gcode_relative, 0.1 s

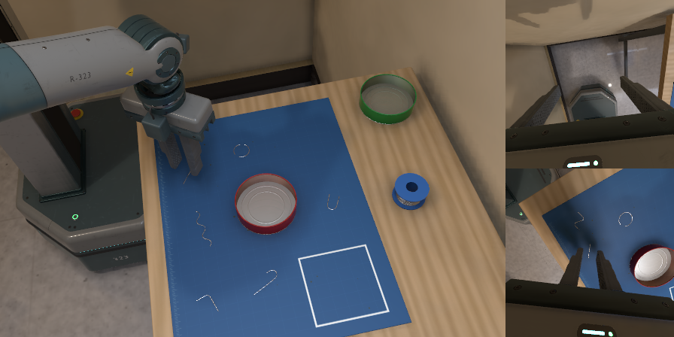R 316 -504 36, 1 0 -100, 82 -57 0, 29. L 638 -46 210, 0 0 -100, 0 -100 0, 128. Camera 385 -1010 734, 5 56 -83, 98 -19 -7

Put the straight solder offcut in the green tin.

T1 G91 G1 X0.0 Y0.2 Z-2.8
